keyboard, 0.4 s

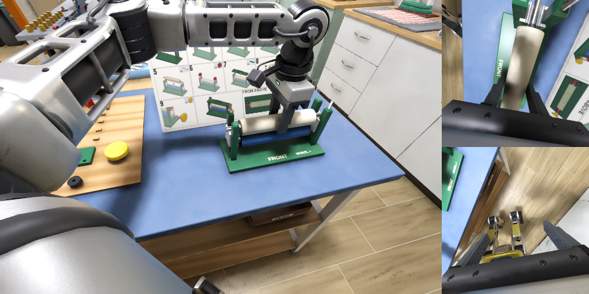R 279 146 49, 0 100 0, 85 0 -53, 110. L 139 304 369, 0 100 0, -23 0 97, 44. Base. Head 32 47. Camera 1266, 0 73 68, 100 0 0

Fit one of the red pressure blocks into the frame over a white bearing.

L> r13 z10
